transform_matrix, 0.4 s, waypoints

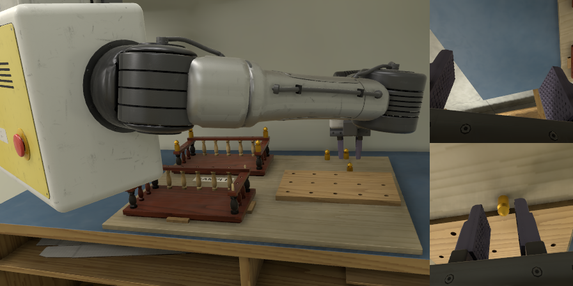R 636 -170 66, 0 0 -100, 50 -86 0, 30. L 321 404 293, 0 0 -100, 0 -100 0, 94. Base. Camera -240 -649 379, 64 72 -26, 73 -67 -8
right matrix: 0.864 0.504 -0.004 0.636 0.504 -0.864 -0.004 -0.170 -0.006 0.002 -1.000 0.066; gripper: 0.030
left matrix: 1.000 0.000 -0.001 0.321 0.000 -1.000 0.001 0.404 -0.001 -0.001 -1.000 0.293; gripper: 0.094
base: 0.000 0.000 0.000

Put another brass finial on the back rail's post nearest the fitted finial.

right matrix: 0.864 0.504 0.000 0.636 0.504 -0.864 -0.004 -0.170 -0.002 0.003 -1.000 0.028
left matrix: 1.000 0.000 -0.001 0.321 0.000 -1.000 0.000 0.404 -0.001 0.000 -1.000 0.293
